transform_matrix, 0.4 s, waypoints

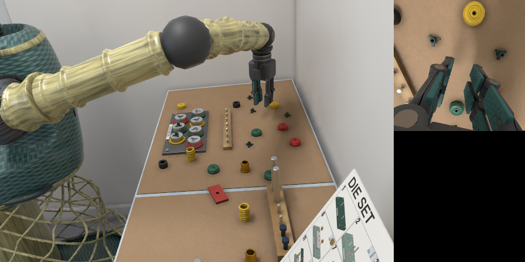R 846 -3 80, -1 0 -100, 70 -71 -1, 28. Base. Camera 447 -1187 676, 10 87 -49, 97 -19 -13
matrix: 0.710 0.704 -0.014 0.846 0.704 -0.710 0.003 -0.003 -0.008 -0.012 -1.000 0.080; gripper: 0.028
base: 0.000 0.000 0.000

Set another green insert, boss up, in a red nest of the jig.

matrix: 0.581 0.814 -0.004 0.928 0.814 -0.581 0.007 -0.009 0.003 -0.007 -1.000 0.058
